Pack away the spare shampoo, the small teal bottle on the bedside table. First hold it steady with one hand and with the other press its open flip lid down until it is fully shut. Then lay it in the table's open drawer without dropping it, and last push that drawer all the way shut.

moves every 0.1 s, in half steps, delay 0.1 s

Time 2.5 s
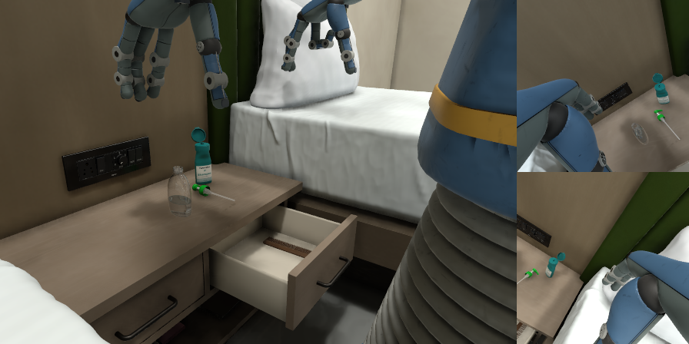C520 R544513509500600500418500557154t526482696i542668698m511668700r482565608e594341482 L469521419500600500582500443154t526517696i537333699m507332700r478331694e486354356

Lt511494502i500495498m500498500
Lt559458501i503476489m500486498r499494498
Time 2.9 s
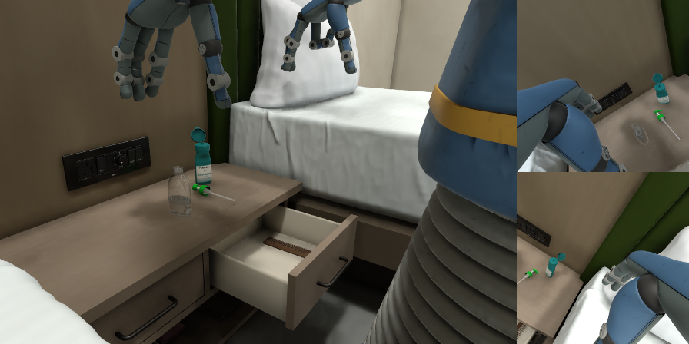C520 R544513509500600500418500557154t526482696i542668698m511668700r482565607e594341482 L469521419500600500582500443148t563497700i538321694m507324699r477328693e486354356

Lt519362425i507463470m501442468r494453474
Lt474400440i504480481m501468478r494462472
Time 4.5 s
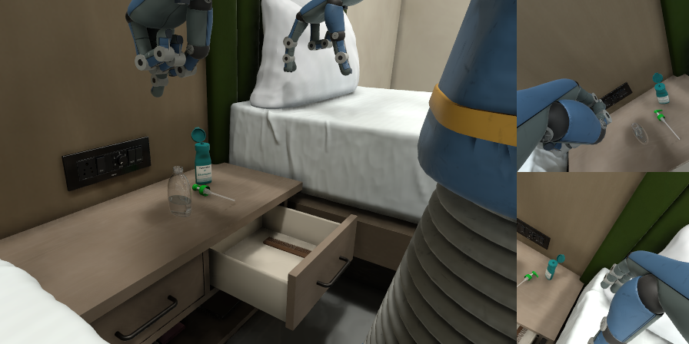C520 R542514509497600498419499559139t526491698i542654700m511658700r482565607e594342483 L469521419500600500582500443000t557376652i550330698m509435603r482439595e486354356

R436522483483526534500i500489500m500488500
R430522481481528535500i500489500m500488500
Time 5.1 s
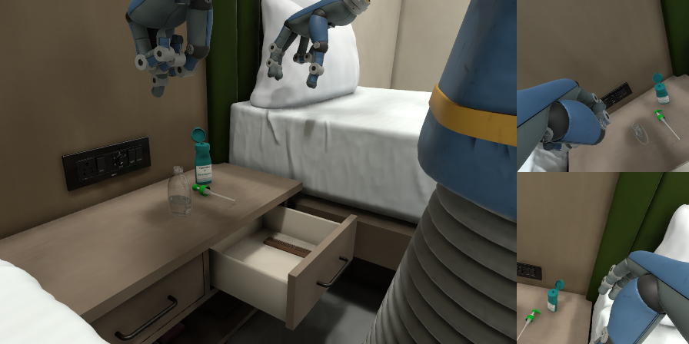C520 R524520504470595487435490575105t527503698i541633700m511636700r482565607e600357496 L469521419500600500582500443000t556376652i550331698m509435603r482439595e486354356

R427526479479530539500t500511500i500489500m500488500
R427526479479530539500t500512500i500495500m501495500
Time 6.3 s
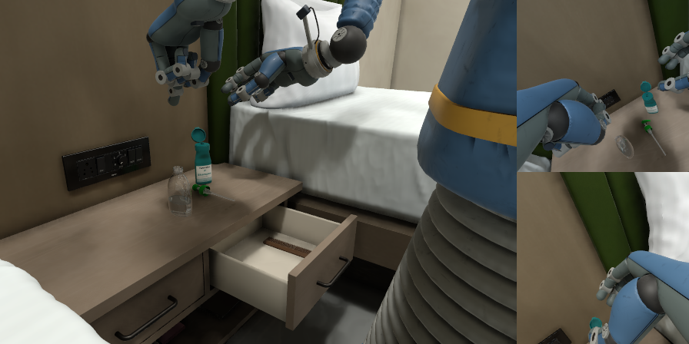C520 R486533495417555490484494598060t527532698i542617700m511618699r482565605e593411507 L473529439503600502582499443000t556376652i550331698m509435603r482439595e484366362

R457616489487520525500 L523544623510500497500e474624525
R478632496491512518500 L524544626510500497500e473636520
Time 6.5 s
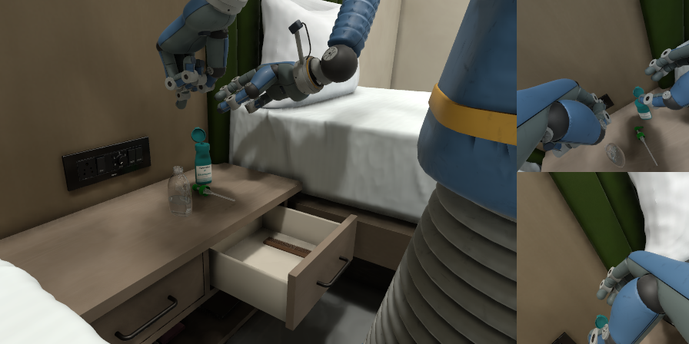C520 R481540494412548493491497600065t527530698i542620700m511620699r482565607e588422504 L474533449504600503582499443000t556376652i550331698m509435603r482439595e482374365

R495636502 L525544624512500496500e484636522
R505636508 L522542619512500496500e487644519
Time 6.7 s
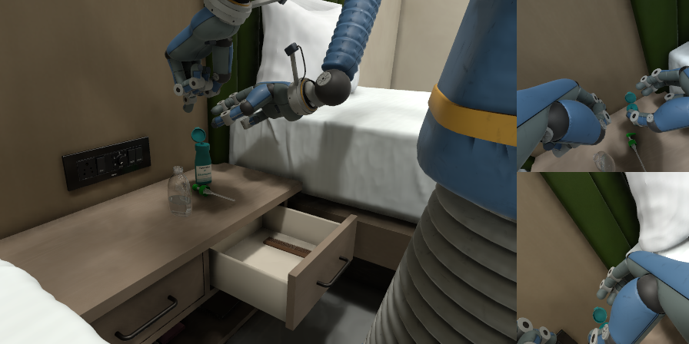C520 R479550494410543495494499600065t527529698i542620700m511621699r482564607e585434500 L477537459505600504582498443000t556376652i550331698m509435603r482439595e481383367

R510622508 L519538605e499630519
R511602506 L513530586511500498500e505610517
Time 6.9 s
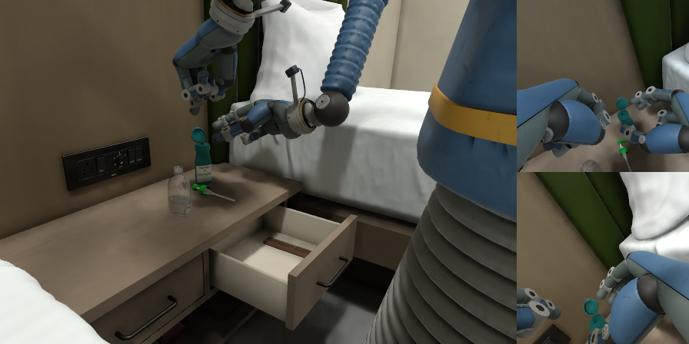C520 R479561495409541495494500600065t527529698i542620700m511621699r482564607e583444496 L479540469507600506582498443000t556376652i550331698m509435603r482439595e480393368

R509572503 L508520558
hold
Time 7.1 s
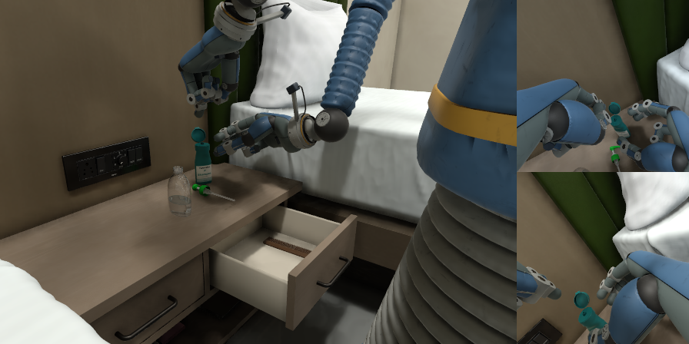C520 R480569496409541495494500600065t527529698i542620700m511621699r482564607e583451493 L480543476507599507582498443000t556376652i550331698m509435603r482439595e481401370

hold
hold
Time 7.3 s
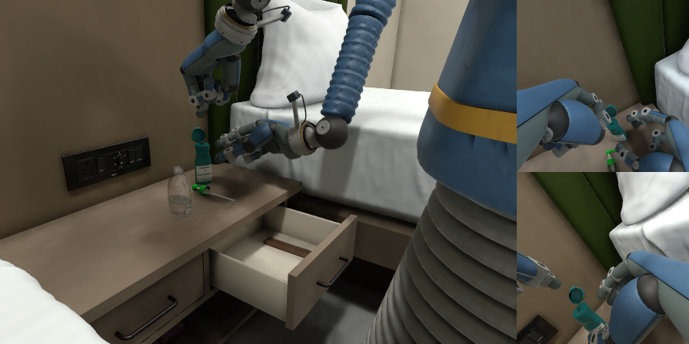C520 R480572496409541495494500600065t527529698i542620700m511621699r482564607e582455491 L480544479508599509582499443000t556376652i550331698m509435603r482439595e481405371

hold
hold
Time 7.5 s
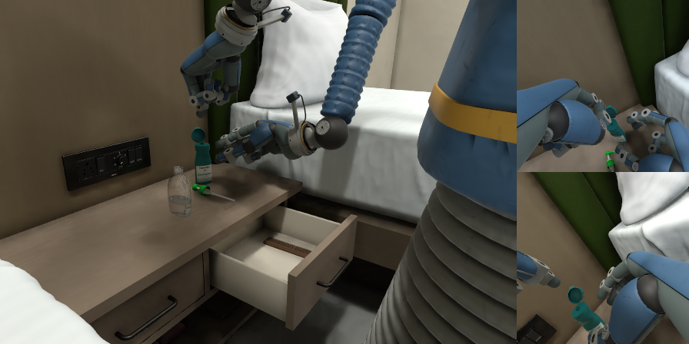C520 R480573496409542495495500600065t527529698i542620700m511621699r482564607e582455490 L480544479507599510582500443000t556376652i550331698m509435603r482439595e481405371

hold
hold
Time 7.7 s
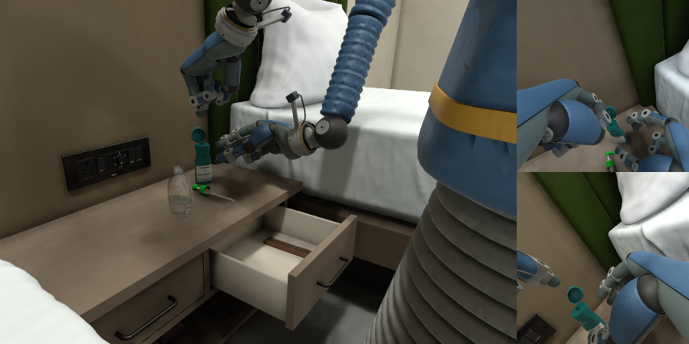C520 R480573496409542495495500600065t527529698i542620700m511621699r482564607e582455490 L480544479507599510582500443000t556376652i550331698m509435603r482439595e481406370

hold
R501494498 L501494496
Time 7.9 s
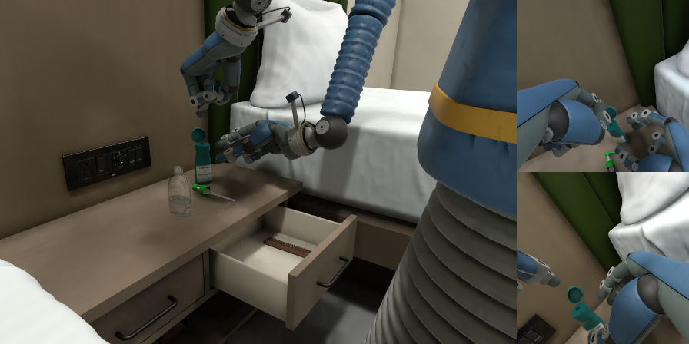C520 R480573496409542495495500600065t527529698i542620700m511621699r482564607e582455490 L480544479507599510582500443000t556376652i550331698m509435603r482439595e481406370

hold
hold
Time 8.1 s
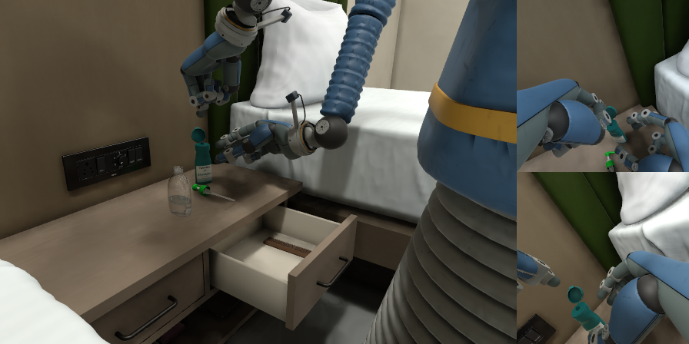C520 R480573496409542495495500600065t527529698i542620700m511621699r482564607e582455491 L480544479507599510582500443000t556376652i550331698m509435603r482439595e481406370

hold
R498498499t500501500i500499500m500499500 L498496499
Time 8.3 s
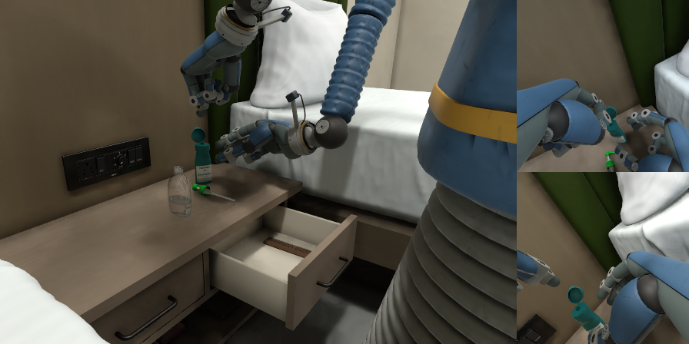C520 R480573496409542495495500600065t527529698i542620700m511621699r482564607e582454491 L480544479507599510582500443000t556376652i550331698m509435603r482439595e481405370

R485506501500502500500t500503500r500500499 L493500514
R468518501t500506500i500498500m500498500r500501497 L486506533e512550509
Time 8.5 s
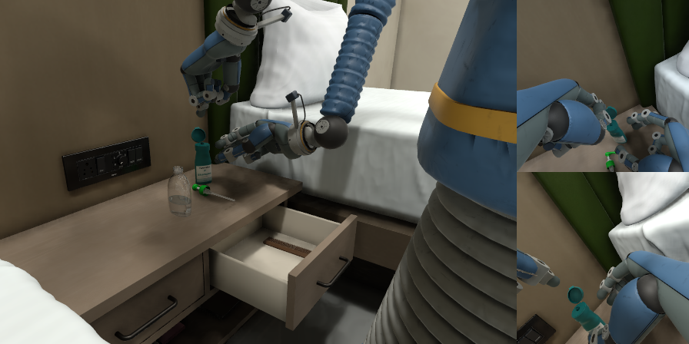C520 R480573496409542495495500600064t527530698i542620700m511620699r482564607e582454491 L480544479507599510582500443000t556376652i550331698m509435603r482439595e481405370

R453530500t500502500i500499500m500499500r500501500 L478512554e517576513
R445536499t500504500i500498500m500498500r500500499 L472516564e525590518
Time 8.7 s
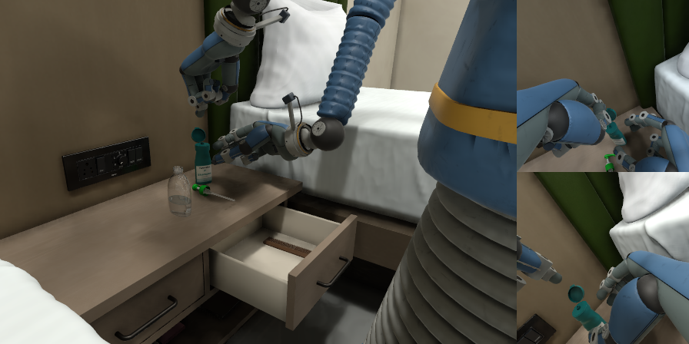C520 R477574496409542496495500600060t527533698i542619700m511619699r482565605e581456489 L478545482507599510582500443000t556376652i550331698m509435603r482439595e481407371

R447534500t500504500i500495500m500495500r500499502 L473514562
R450528497 L477510551
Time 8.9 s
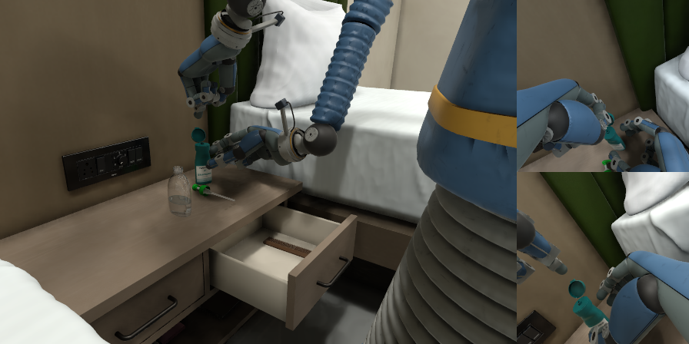C520 R473578496409542495495500600058t527534698i542618700m511618699r482565605e579459486 L476546487508599509582499443000t556376652i550331698m509435603r482439595e483413372

R467518496t500504500i500495500m500495500r500500501 L486504531
Rt499503500i500495500m500495500
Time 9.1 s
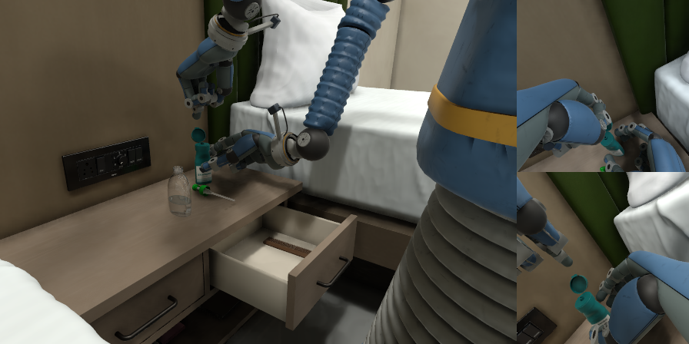C520 R469581496409542495495500600051t527537698i542614700m511614699r482564606e577462483 L474547492508599509582498443000t556376652i550331698m509435603r482439595e485418373

R494500498t499503500i500495500m500495500
Rt500504500i500495500m500495500
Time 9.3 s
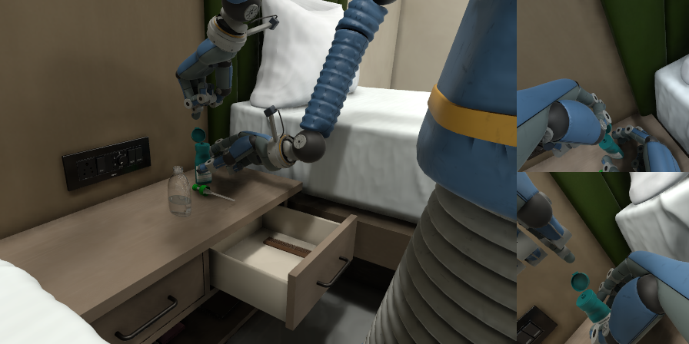C520 R467581496409542496495500600047t527539698i542611700m511612699r482565606e575463481 L474548493508599509582499443000t556376652i550331698m509435603r482439595e486419374

Rt500504500i500495500m500495500
Rt500504500i500495500m500495500 L501496498
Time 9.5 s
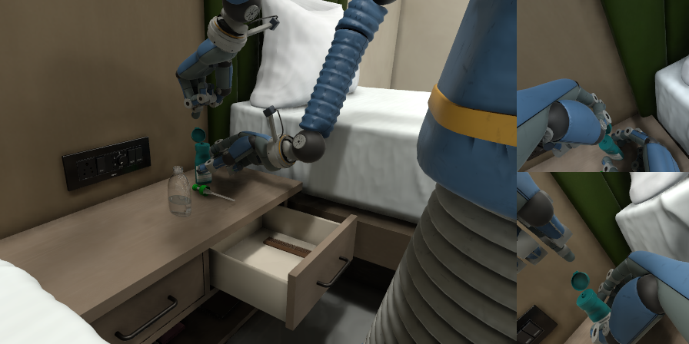C520 R467581496409542496496500600042t526541698i542608700m511609699r482565606e575463481 L474548493507599510582500443000t556376652i550331698m509435603r482439595e486419374

Rt500504500i500495500m500495500
Rt500504500i500495500m500495500 L501496498
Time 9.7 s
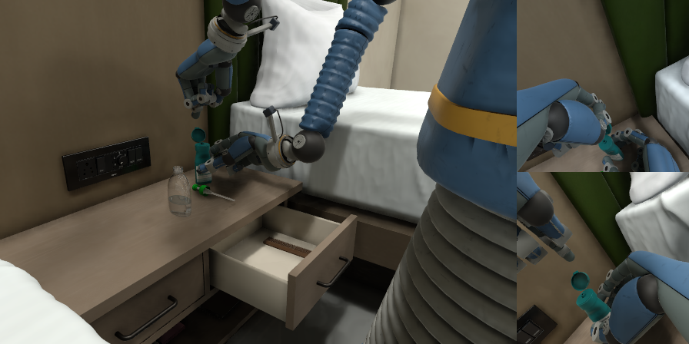C520 R467582496409542496496500600036t527543698i542605700m511605699r482565606e575463481 L474548493507599510582500443000t556376652i550331698m509435603r482439595e486419374

Rt500505500i500495500m500495500
Rt500505500i500495500m500495500
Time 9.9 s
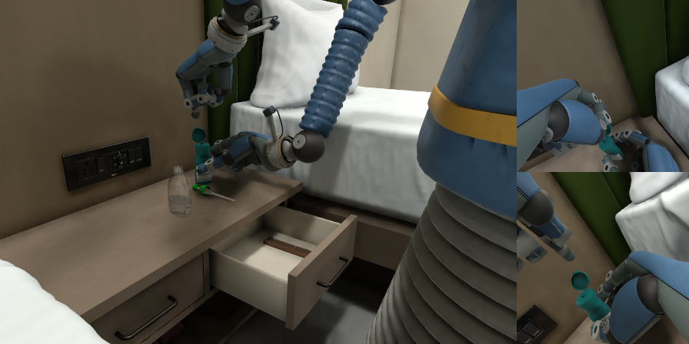C520 R467582496409542496496500600031t527545698i542602700m511603699r482565606e575463481 L474548493507599510582500443000t556376652i550331698m509435603r482439595e486419374

Rt500501500i500499500m500499500
Rt500506498i500498499m500498499r500500498
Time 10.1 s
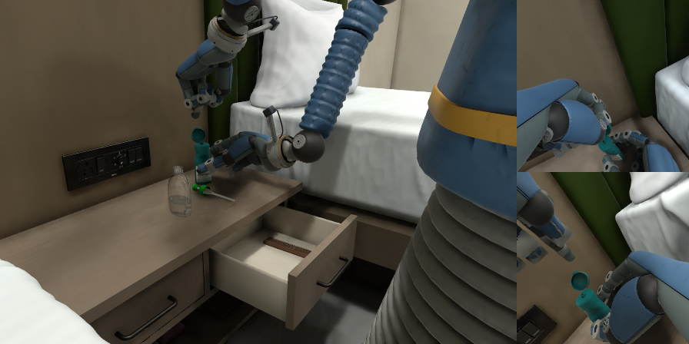C520 R467582496409542496496500600030t527545699i542600700m511601700r482565606e575463481 L474548493507599510582500443000t556376652i550331698m509435603r482439595e486420374

Rt501511497i499497499m500496498r500500495
Rt501514496i499495498m500495497
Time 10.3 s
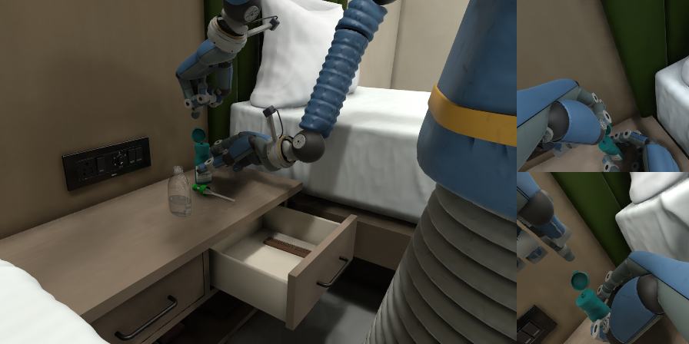C520 R467582496409542496496500600029t527546698i542600700m511601700r482565605e575463481 L474548493507599510582500443000t556376652i550331698m509435603r482439595e486420374

Rr500500495 L501500496
Rt500513497i499493498m500494498r500500495 L501522496
